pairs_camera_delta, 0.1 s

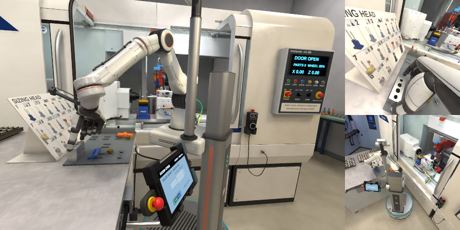R -414 113 725, -37 92 13, -14 -20 97, 70, tips 21 4 176, 21 128 178, 9 62 106, -14 57 93, -30 56 84. Base. Camera 1273, 4 -98 -20

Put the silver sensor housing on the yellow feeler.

position x=-5 y=+14 z=+3 rotation rx=-0.1 ry=-0.1 rz=+0.1 grip=-1 thumb thumb_x=+0 thumb_y=+0 thumb_z=+0 index index_x=+0 index_y=+0 index_z=+0 middle middle_x=+0 middle_y=+0 middle_z=+0 ring ring_x=+0 ring_y=+0 ring_z=+0 little little_x=+0 little_y=+0 little_z=+0 | base forward=+0 left=+0 turn_left=+0.0
